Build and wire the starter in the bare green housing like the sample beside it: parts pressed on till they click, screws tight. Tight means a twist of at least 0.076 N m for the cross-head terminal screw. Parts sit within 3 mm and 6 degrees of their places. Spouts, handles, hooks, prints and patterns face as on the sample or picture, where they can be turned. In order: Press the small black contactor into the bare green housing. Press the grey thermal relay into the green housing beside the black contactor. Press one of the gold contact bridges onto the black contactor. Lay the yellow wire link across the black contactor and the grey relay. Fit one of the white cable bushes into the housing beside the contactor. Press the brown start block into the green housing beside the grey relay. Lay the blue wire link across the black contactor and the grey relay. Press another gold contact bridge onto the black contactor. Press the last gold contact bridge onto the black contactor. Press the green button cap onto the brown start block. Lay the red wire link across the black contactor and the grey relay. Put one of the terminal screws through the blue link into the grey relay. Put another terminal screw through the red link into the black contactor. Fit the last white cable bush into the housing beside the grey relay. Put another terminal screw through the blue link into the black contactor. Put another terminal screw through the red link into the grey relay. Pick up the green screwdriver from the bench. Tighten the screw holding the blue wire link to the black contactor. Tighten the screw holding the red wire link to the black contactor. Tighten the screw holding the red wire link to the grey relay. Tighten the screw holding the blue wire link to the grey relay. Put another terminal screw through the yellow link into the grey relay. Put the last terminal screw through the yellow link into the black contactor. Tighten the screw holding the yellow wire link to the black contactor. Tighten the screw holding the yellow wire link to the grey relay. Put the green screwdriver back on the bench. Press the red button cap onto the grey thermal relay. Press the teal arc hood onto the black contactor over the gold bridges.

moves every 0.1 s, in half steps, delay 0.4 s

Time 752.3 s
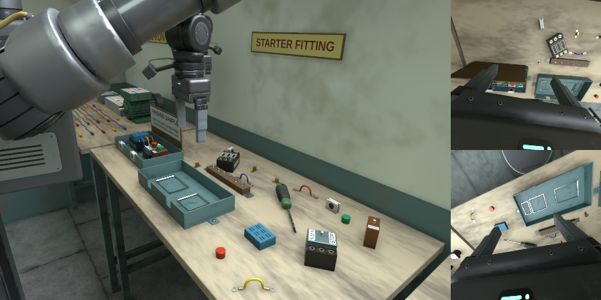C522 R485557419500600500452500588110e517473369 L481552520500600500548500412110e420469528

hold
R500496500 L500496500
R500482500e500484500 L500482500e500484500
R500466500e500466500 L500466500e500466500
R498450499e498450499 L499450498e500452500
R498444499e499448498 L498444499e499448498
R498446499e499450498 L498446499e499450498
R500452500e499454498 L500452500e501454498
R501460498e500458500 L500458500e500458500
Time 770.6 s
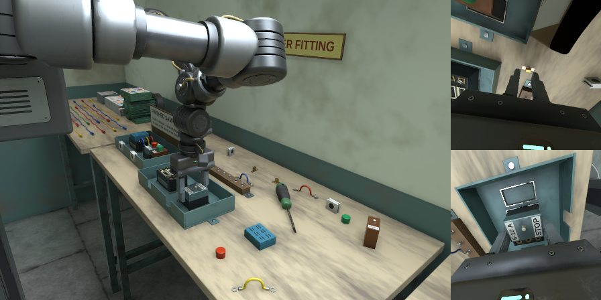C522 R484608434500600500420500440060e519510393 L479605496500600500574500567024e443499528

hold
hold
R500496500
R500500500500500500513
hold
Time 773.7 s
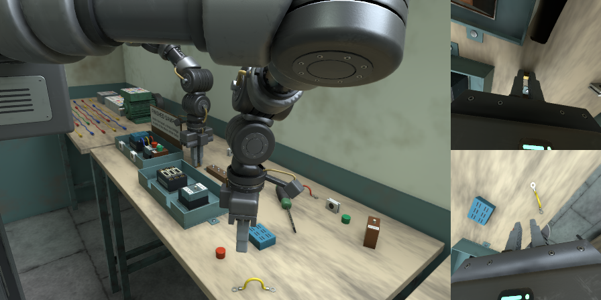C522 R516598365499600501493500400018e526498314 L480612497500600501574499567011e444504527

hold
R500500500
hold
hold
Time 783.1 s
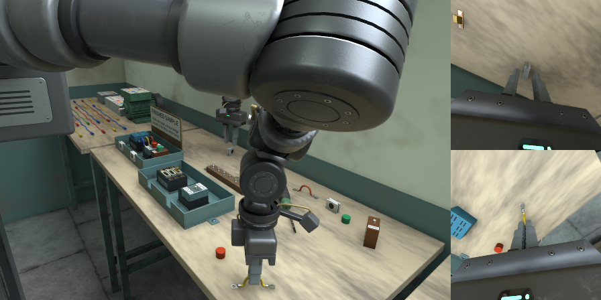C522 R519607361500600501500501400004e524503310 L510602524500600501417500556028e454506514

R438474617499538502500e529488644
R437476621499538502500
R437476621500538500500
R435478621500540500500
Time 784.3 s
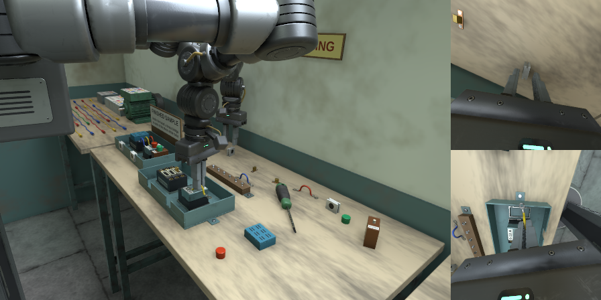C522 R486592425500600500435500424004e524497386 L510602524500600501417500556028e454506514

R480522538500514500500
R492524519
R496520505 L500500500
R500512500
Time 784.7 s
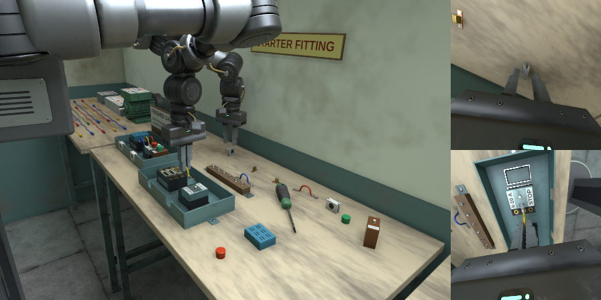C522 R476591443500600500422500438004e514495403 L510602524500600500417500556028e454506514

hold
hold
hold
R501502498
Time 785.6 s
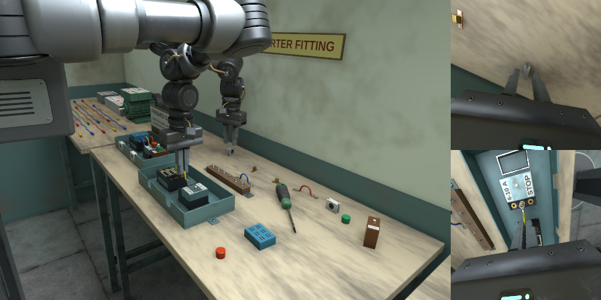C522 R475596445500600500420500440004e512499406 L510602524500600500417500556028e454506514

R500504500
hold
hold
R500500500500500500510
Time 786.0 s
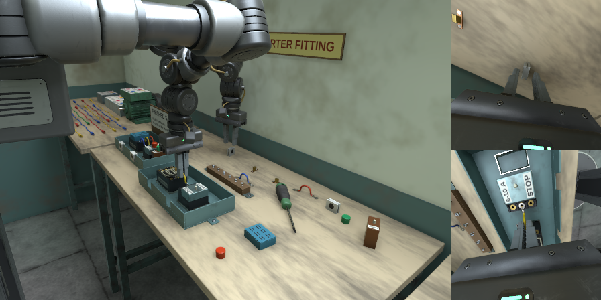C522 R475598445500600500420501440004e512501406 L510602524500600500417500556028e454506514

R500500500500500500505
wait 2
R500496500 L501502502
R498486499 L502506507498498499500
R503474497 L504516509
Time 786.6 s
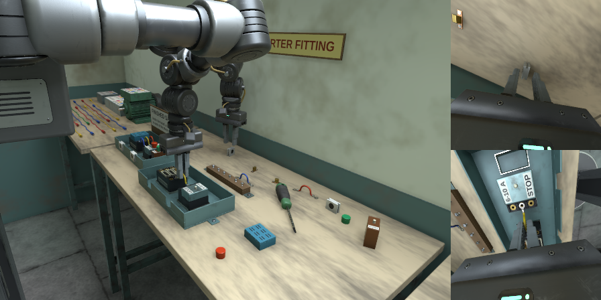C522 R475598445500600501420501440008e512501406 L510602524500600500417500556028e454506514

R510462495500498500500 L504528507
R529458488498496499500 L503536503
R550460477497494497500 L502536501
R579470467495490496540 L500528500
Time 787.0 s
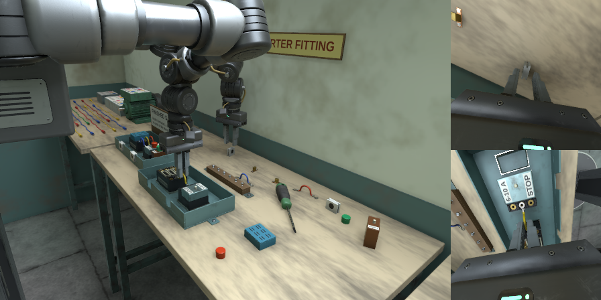C522 R475596445500600500420501440008e512499406 L510603526500600500416500555028e455508513

R602484457493486494540e533466443 L500518500
R619496449492484493540 L500508500500500500472
R624504447492482493540
R624504447492482493529
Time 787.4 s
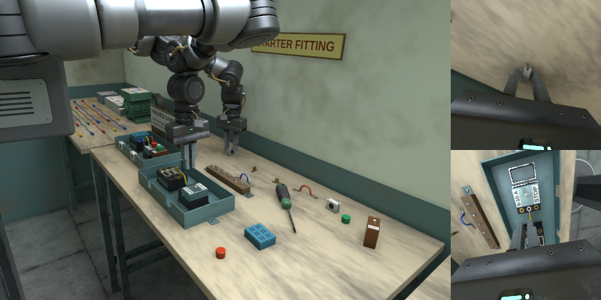C522 R484589441502600499422501437010e516492400 L510610526500600499416500555028e456514509

R626504447492482491500 L500500500
R628504446493482490500
R628504446493482490500e515486456
R628504446493482490500
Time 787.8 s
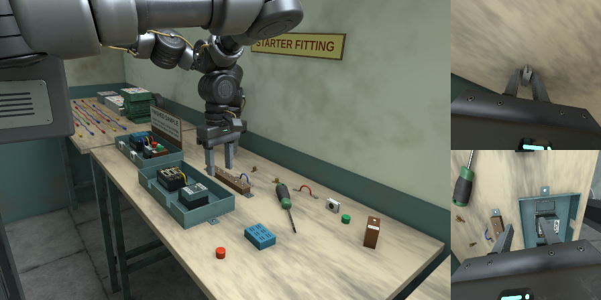C522 R508589431507600494430500428068e523489387 L510611526500600499416500555013e456515509

R628504448493482490500
R626504447495484490500
R628504448495482490500e514518460
R628504448495482490500e513526464
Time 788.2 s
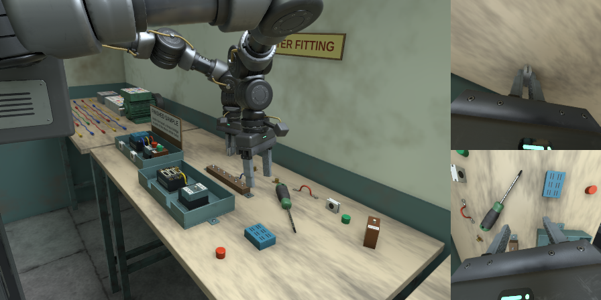C522 R534589420514599490440500420068e526486377 L510611526500600500416500555012e456515509

R628504448495482490500e511536470
R625506449495482488500e507530475
R620508452495484488500e508538481
R606510458496486491500
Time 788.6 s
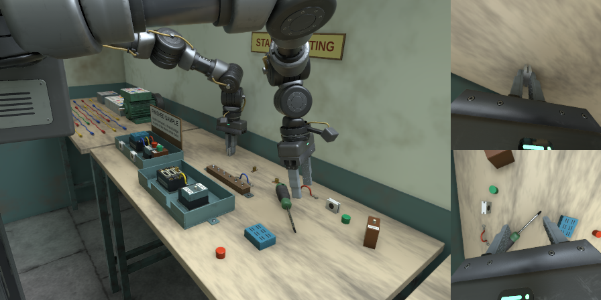C522 R559590410521597488450500413068e529489370 L510611526500600499416500555012e456515508

R585512467498488493500
R557514477498490493500e501532502
R532512491e500528500
R514510496
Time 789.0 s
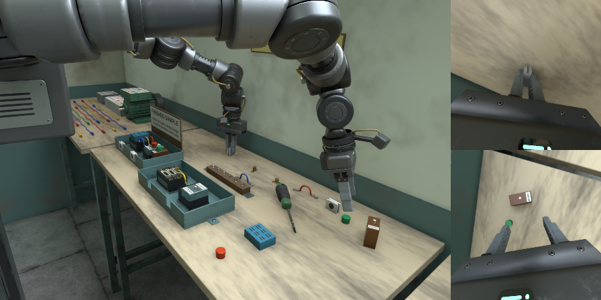C522 R583591400529595488460500409068e530496367 L511611526500600499416500555012e456515508

hold
hold
hold
hold
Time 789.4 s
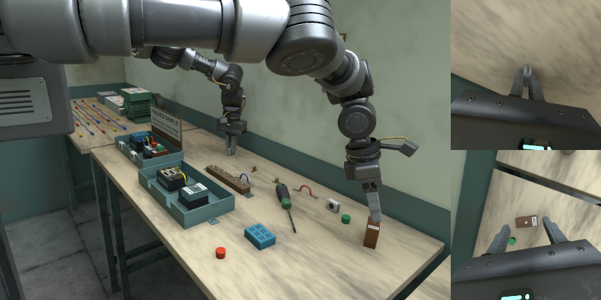C522 R591594397532594488464500407068e530502367 L511611526500600499416500555012e456515508

L500492500
L498482499
L495466494500504500500
L489456486500510500500
L476450468500522500500
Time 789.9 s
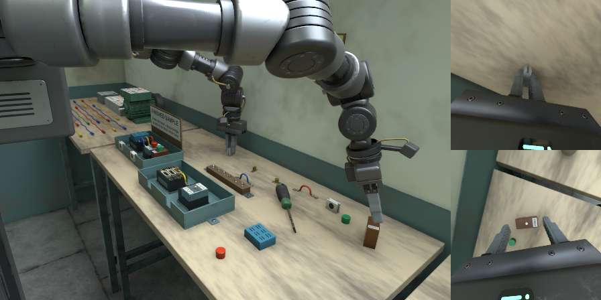C522 R591594397532594488464500407068e530501367 L510611526500600499416500555012e456515509

L459452448500536500500
L443464425500552500500
L429474408500564500500
R500500500 L422482396499570502500e478458527
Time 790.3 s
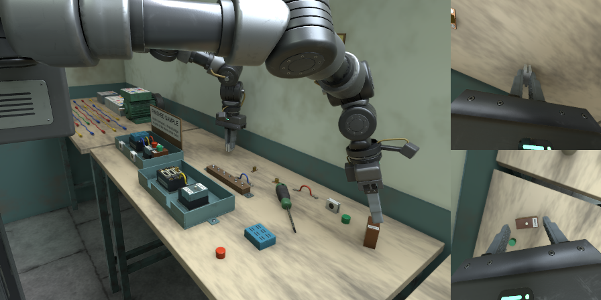C522 R591594397532594488464500407068e530502367 L508603523500600500421500561012e453506516

L419484391499574502500e488458513
L418488390499574502500e498466501
L417488392498574501500e508472488
L418488390499576504500e517482478
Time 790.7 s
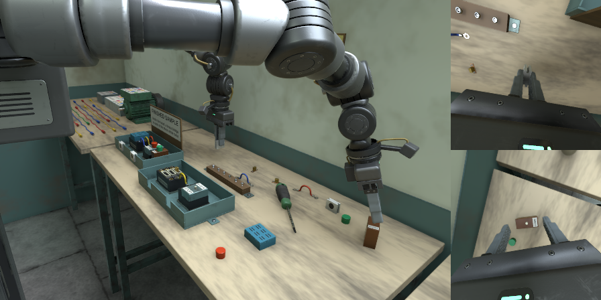C522 R591594397532594488464500407068e530502367 L496597507501600501451500587012e446496525

L419486391499576502500e524482469
L418488390499576502500e531488457
L418486390499574502500e539486445
L419486393499572502500e545490432
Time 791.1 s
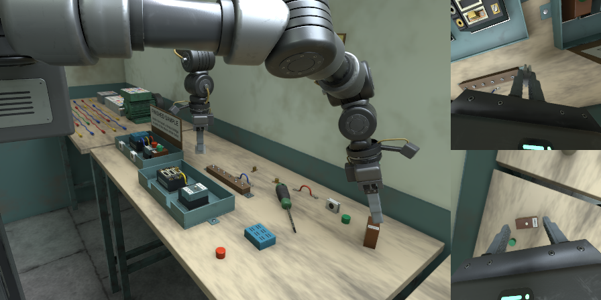C522 R591594397532594488464500407068e530501367 L480594485500600500499500600012e447490523

L422490396499570502500e550498417
L431500409499562502500e546504422
L443510423499552502500
L459520446499538502500
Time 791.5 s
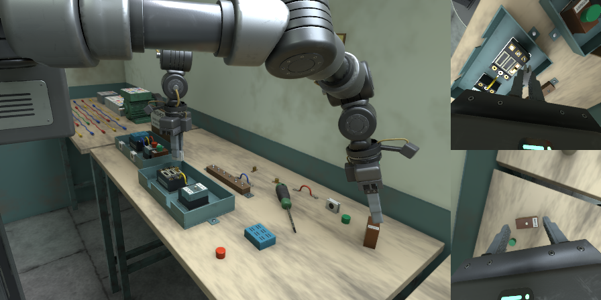C522 R591594397532594488464500407068e530502367 L464591464500600500549500587012e454487513

L475526465500524500500
L486524485
L495520494498504499500
hold
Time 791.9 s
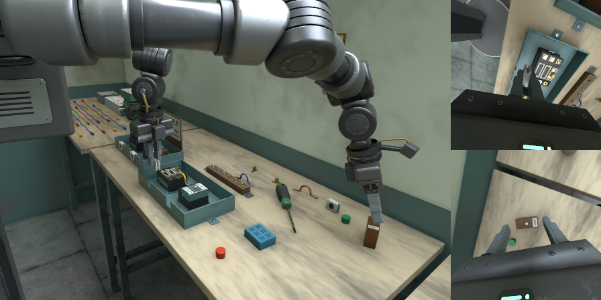C522 R591594397532594488464500407068e530502367 L452593448499600501577500564012e463490498

L502504501500500500500
hold
L500500500
hold
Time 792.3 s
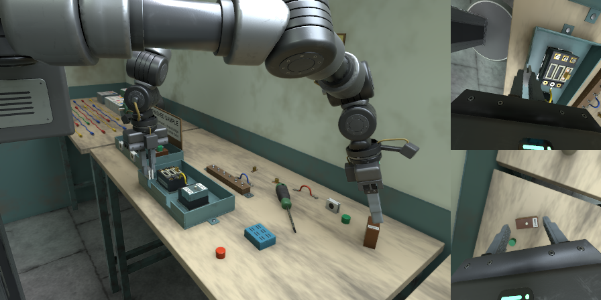C522 R591594397532594488464500407068e530502367 L450597446499600500580501560012e464494496

L498502501
L498506501
L498512501
L498518501
L498520501
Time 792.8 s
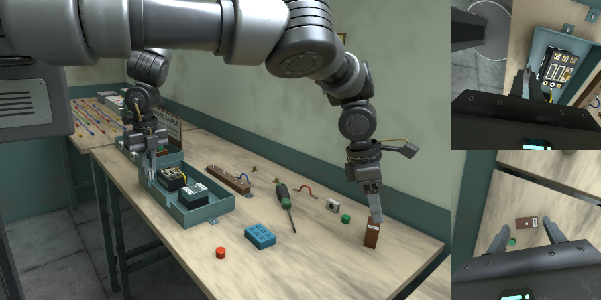C522 R591594397532594488464500407068e530501367 L450597446499600500580500560012e464495495

L498520499
L500518500
L500516500
L500514500
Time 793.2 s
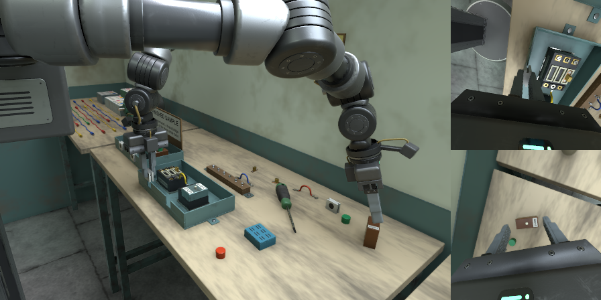C522 R591594397532594488464500407068e530501367 L450600446499600500580500560012e464498496

hold
hold
hold
L500506500
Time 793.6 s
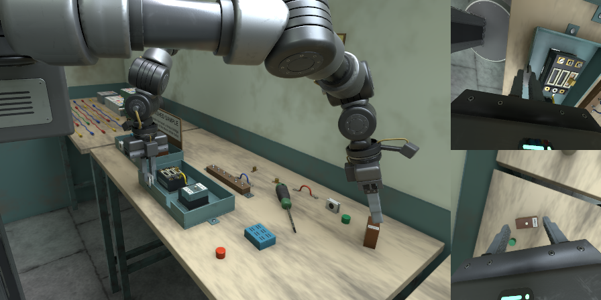C522 R591594397532594488464500407068e530502367 L450602446500600500580500560012e464500496

L500510500
L500516500
L500522500
L500524500
L500524500
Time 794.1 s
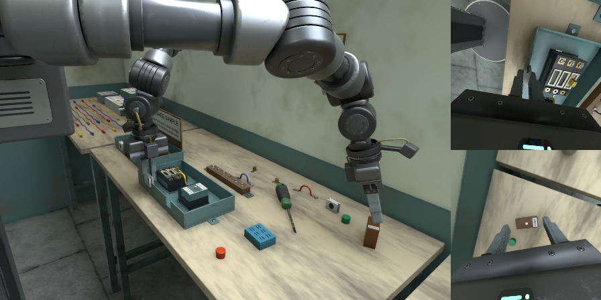C522 R591594397532594488464500407068e530502367 L450603446500600500580500560012e464501496

L500520500
L500518500
hold
hold
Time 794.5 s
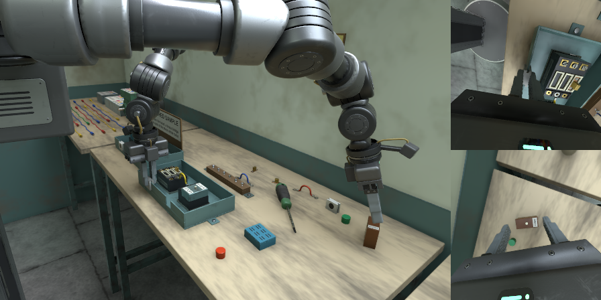C522 R591594397532594488464500407068e530501367 L450606446499600500580500560012e463504496

L500514500
L500510500
L500506500
L500502500
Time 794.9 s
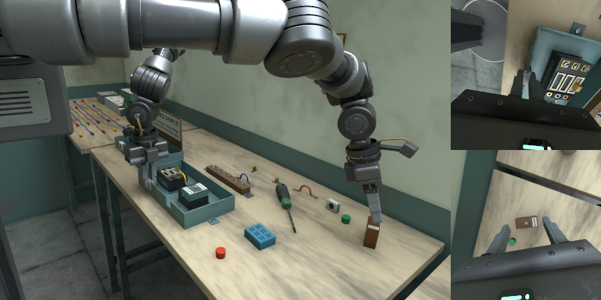C522 R591594397532594488464501407068e530502367 L450607446500600500580500560012e463504496

hold
hold
L500500500
hold
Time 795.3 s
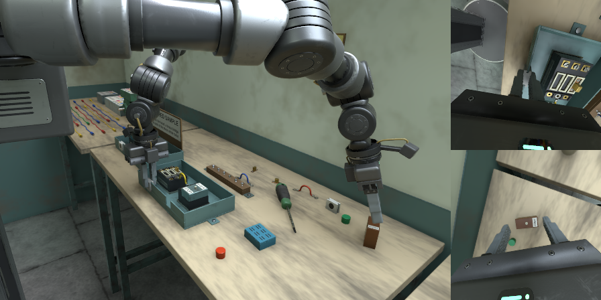C522 R591594397532594488464500407068e530502367 L450607446500600500580500560012e463504496

hold
hold
L500500500500500500514
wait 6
R500508500500506500500 L500492500
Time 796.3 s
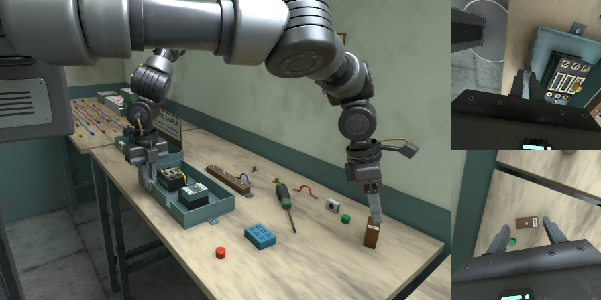C522 R591594397532594488464500407068e530501367 L450607446499600500580500560016e463504496

R500518500500514500500 L500484500
R500532500500516500500 L502468507
R500542500498512499500 L509456519500498500500
R501544498498506499500 L521452542500496500500
R500542500 L533454566500494500500
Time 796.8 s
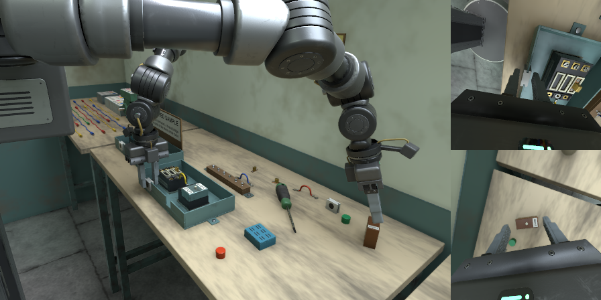C522 R591595397532594487461500408068e529503369 L450606446499600500580500560026e464503496

R500532500 L545466595500492500500
R499520502500500500460 L556476614500490500500
R500508500500500500460 L561484626500488500500e433466593
R500502500500500500460 L564486629500488500500e436472577
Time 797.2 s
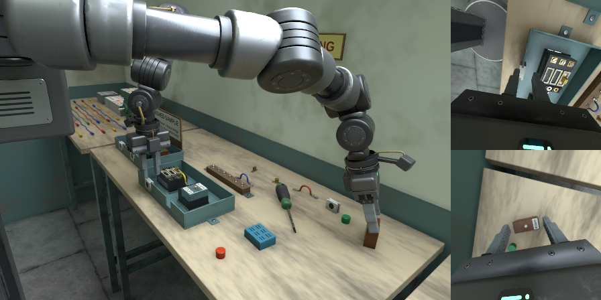C522 R592603396530594484455500411068e527511374 L453597452500600500579500561026e460493504

L564486629500488500500
L563488627500488500500
R500498500500500500460 L564486629502488499500
R500500500500500500490 L564486629502490499500
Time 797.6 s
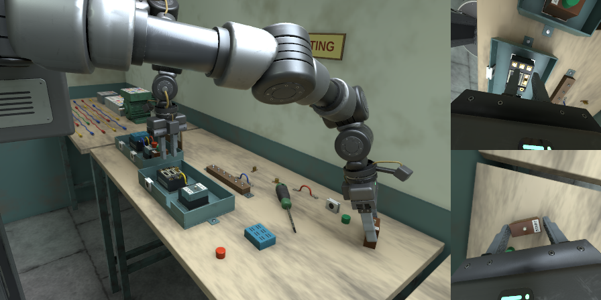C522 R592607397530594484455500411068e526513375 L464593474499600500575500567026e447486523

R500500500500500500490 L559486617500490500500
R500498500500500500490 L550488600500492500500
L538492576501494498500e496512505
L525494549502496499500e496512505
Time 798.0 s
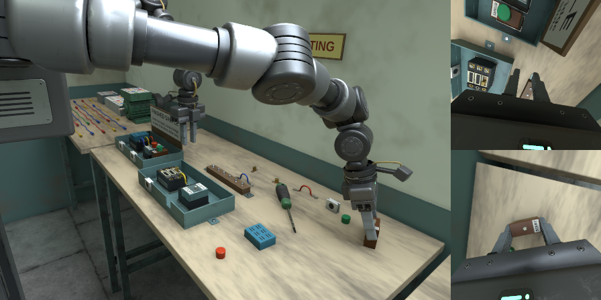C522 R592607397530594484455500411053e526513375 L477590500500600500569500572026e438485532

L512498524
hold
hold
hold
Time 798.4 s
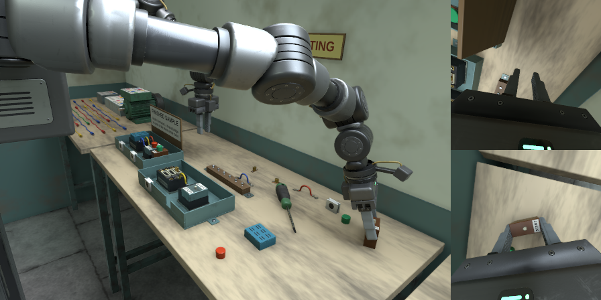C522 R592607397530594484455500411053e526513375 L486588518500600499565501576026e436486534

hold
R498492499
R494482500
R477472506501504498500
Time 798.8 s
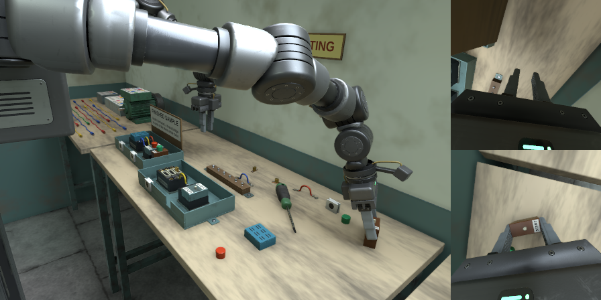C522 R592607397530594484455500411053e526513375 L487588520500600500565500576026e436486533

R455468512500506500500
R423468519500510500500
R401470523500514500500
R381476530500516500500e505470483
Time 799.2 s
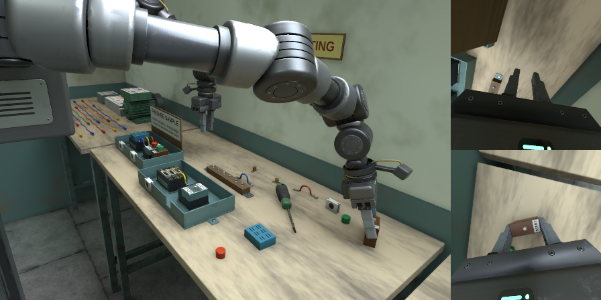C522 R591605397531594484455500411053e528510373 L487588520500600500565500576026e436486533

R371482533499516502500e500478500
R367484534499518502500e495472524
R365486535499518502500e488460547 Le500498500
R363486535499520502500e482450568 Le500502500
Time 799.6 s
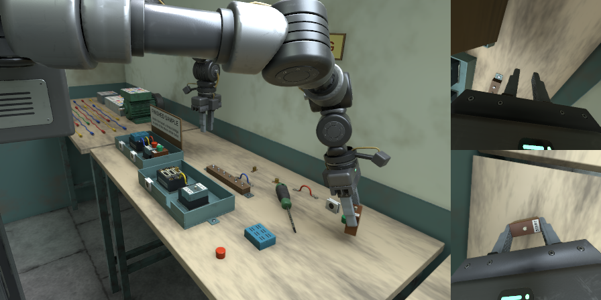C522 R575599401530594482448501415053e530503367 L487588520500600500565500576026e436486533

R361488532498520501500e476458574
R363484533499520502500e471462577
R363486533499518502500e463464585
R365484533499518502500e455468591
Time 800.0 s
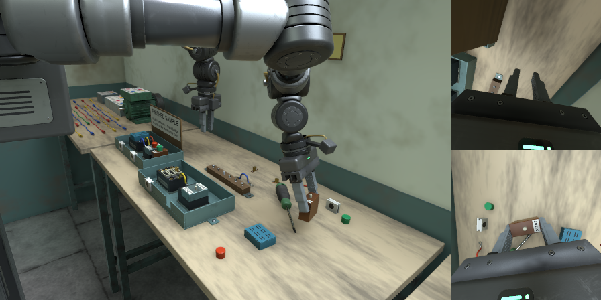C522 R549596408528594480439501421053e528496374 L487588520500600500565500576026e436487533

R363486535498518501500e447472595
R372490531499518502500e446480586
R381502528499516502500e451496575
R410516522499512502500e460516559
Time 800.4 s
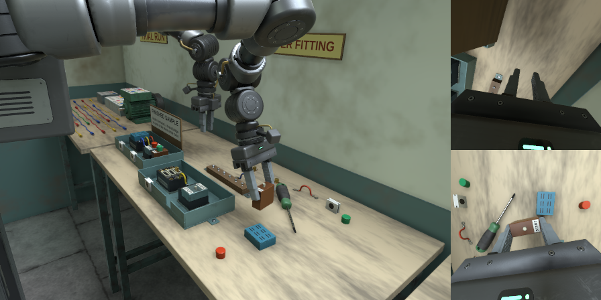C522 R523593414525594476429501430053e521489390 L487588520500600500565500576026e436487534

R437532515499508502500e471536543
R464542508e481542528
R486544504500502500500
R496536501
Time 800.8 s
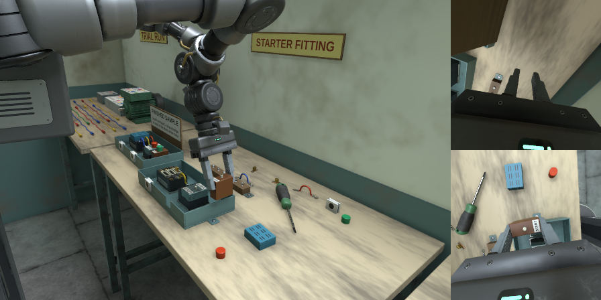C522 R499592420522594473422500438053e512487405 L487588520500600500565500576026e436486534

R500526500
hold
hold
hold
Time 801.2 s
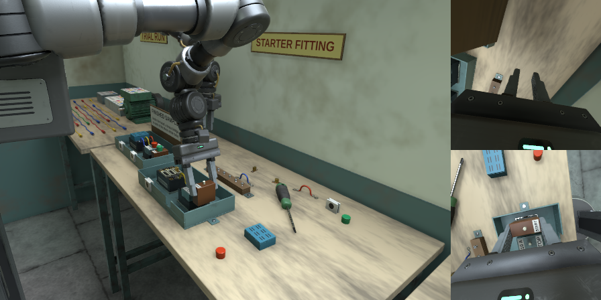C522 R492600422520594472420500440053e509495409 L487588520500600500565500576026e436487534

R500504500
R500512500
R500518500
R500522500
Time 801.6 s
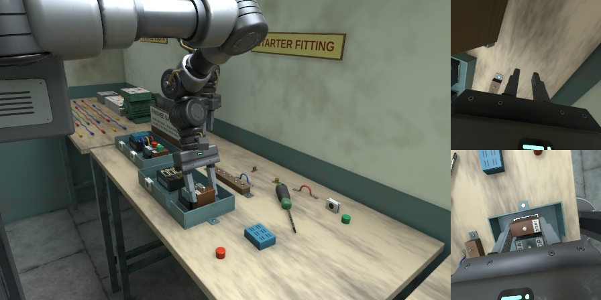C522 R492602422521594472420500440053e509496409 L487588520500600500565500576026e436487534

R500522500
R499524498
R498524499
R500528500
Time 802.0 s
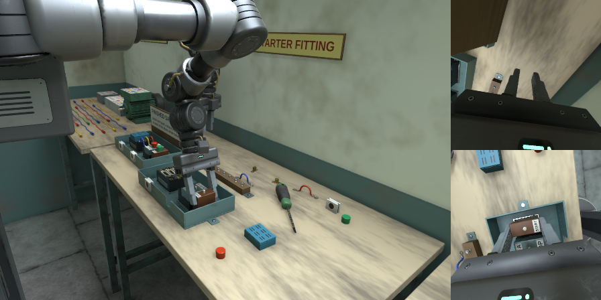C522 R492605422521594472420500440053e509499410 L487588520500600500565500576026e436487534

hold
hold
R498520499
R498512499
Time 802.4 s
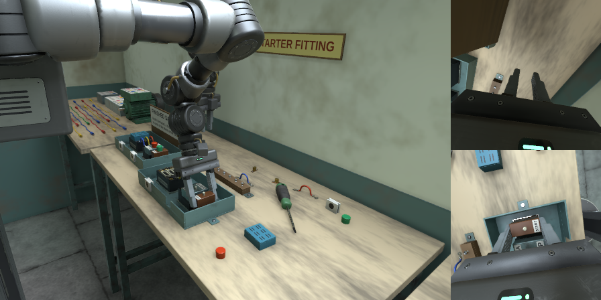C522 R492606422522593472420501440053e508500410 L487587520500600500565499576026e436487534

R498504499
R498498499
R498496499
hold
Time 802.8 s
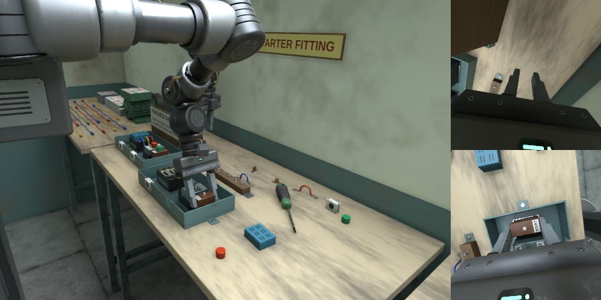C522 R492606422521594472420500440053e509500410 L487588520500600500565500576026e436487534

hold
R498498499
R498500499499500502511
hold
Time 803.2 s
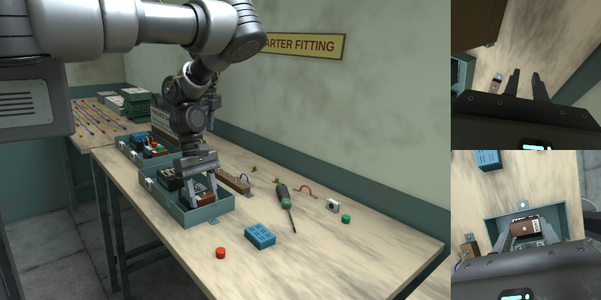C522 R492606422521594472420500440053e509500410 L487588520500600500565500576026e436487534

hold
R500500500
hold
R500492500
R500480500
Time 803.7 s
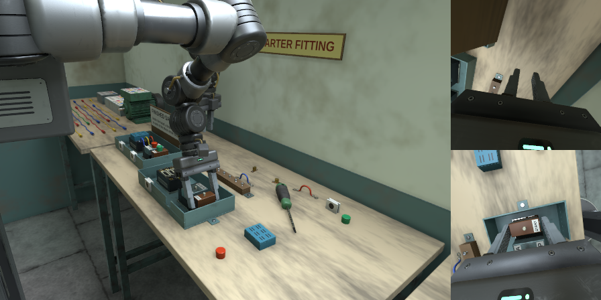C522 R492606422521594472420500440064e509500410 L487588520500600500565500576026e436486534

R500462500
R503448505502500501500e504454493
R511442518504500501500e505442491
R521446533505500504500
